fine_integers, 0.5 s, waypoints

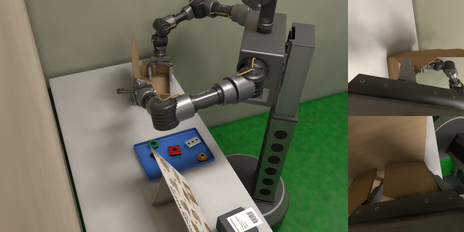R 559 -191 19, -14 46 -87, -97 -24 3, 104. L 604 122 171, 41 -73 -55, -11 -63 77, 0. Base. Camera 87 1540 1370, 16 -72 -68, -97 -23 1
55864,-19076,1940,-21953,17240,5916,10390,60450,12234,17145,21952,1025,5351,0,0,0,0

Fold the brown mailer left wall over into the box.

55493,-18875,1087,-22138,17365,6319,10400,58875,3225,16459,21897,1011,5366,0,9,0,-6
